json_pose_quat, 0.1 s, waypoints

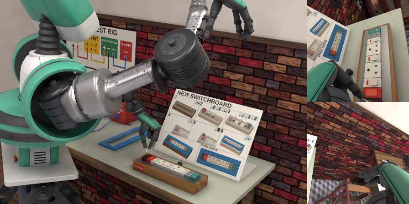R 474 -148 607, 0 0 -100, 100 0 0, 96, tips 15 -12 123, 21 106 124, 4 106 125, -13 107 122, -28 104 102. L 424 235 101, -9 -5 -99, -87 48 6, 0, tips 16 -36 124, 17 -54 126, 7 -44 68, -10 -41 60, -21 -41 55. Base. Camera -128 -1068 744, 38 87 -31, 92 -38 6
{"right": {"position": [0.474, -0.148, 0.607], "rotation": [0.000, 0.707, 0.707, 0.001], "gripper": 0.096, "thumb": [0.015, -0.012, 0.123], "index": [0.021, 0.106, 0.124], "middle": [0.004, 0.106, 0.125], "ring": [-0.013, 0.107, 0.122], "little": [-0.028, 0.104, 0.102]}, "left": {"position": [0.424, 0.235, 0.101], "rotation": [0.054, 0.508, -0.860, -0.001], "gripper": 0.000, "thumb": [0.016, -0.036, 0.124], "index": [0.017, -0.054, 0.126], "middle": [0.007, -0.044, 0.068], "ring": [-0.010, -0.041, 0.060], "little": [-0.021, -0.041, 0.055]}, "base": [0.000, 0.000, 0.000]}

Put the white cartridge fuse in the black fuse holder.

{"right": {"position": [0.474, -0.147, 0.606], "rotation": [0.000, 0.707, 0.707, 0.000]}, "left": {"position": [0.423, 0.236, 0.101], "rotation": [0.103, 0.506, -0.857, 0.003], "thumb": [0.016, -0.041, 0.123], "index": [0.017, -0.049, 0.125], "middle": [0.007, -0.044, 0.067], "little": [-0.021, -0.040, 0.054]}}
